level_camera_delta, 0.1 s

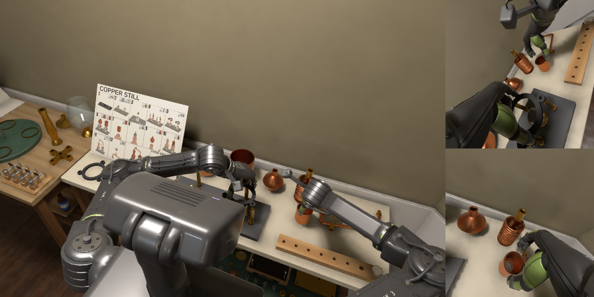R 288 820 635, -12 99 11, 65 0 76, 64, tips 14 7 124, 23 87 125, 7 86 125, -10 40 66, -21 39 59. L 70 777 652, 0 100 2, -84 1 -54, 61, tips 15 6 124, 15 -96 126, 6 -45 63, -11 -43 56, -22 -42 51. Base. Camera 909, 0 67 74, 100 -1 0

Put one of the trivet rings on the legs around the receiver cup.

R500500500t500500500i500500500m500500500r500500500l501500499 L501504500500500500485t500480502i501520502m500500500r500500500l500500500 B500500500
